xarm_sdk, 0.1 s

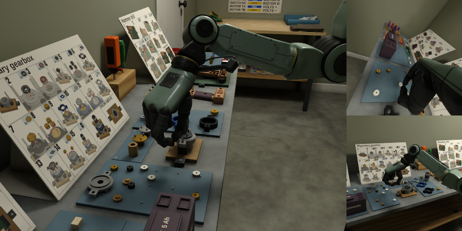R 630 36 77, 3 3 -100, 78 63 5, 0, tips 23 41 129, 25 67 131, 8 54 76, -13 51 68. Camera 753 659 437, -19 -89 -42, -98 21 0
arm.set_servo_cartesian([629.6, 35.9, 76.9, 177.3, -0.2, 128.8])
arm.set_gripper_position(3)
arm.move_thumb(22.6, 40.9, 128.9)
arm.move_index(24.7, 67.2, 130.8)
arm.move_middle(8.0, 53.6, 75.8)
arm.move_ring(-13.5, 51.5, 67.6)

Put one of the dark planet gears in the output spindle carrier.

arm.set_servo_cartesian([639.6, 53.0, 35.8, 176.7, -0.1, 130.3])
arm.set_gripper_position(0)
arm.move_thumb(23.3, 45.5, 126.5)
arm.move_index(25.5, 63.2, 128.5)
arm.move_middle(8.0, 52.8, 76.5)
arm.move_ring(-13.4, 50.6, 68.1)
